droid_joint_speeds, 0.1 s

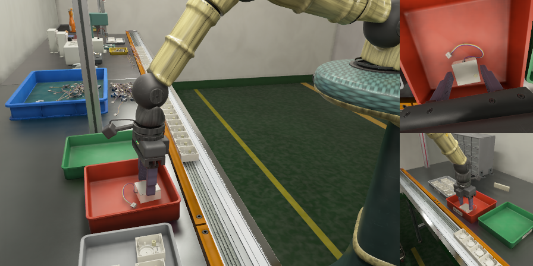R joints -43 70 10 73 -16 33 4, 467 462 40, 5 7 -100, 82 -58 0, 58. Torso joints 878. Camera 35 962 476, 45 -78 -42, -86 -51 2

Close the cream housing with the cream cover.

[-0.04, -0.03, -0.03, -0.05, 0.01, 0.15, 0.02, 0.47, 0.000]
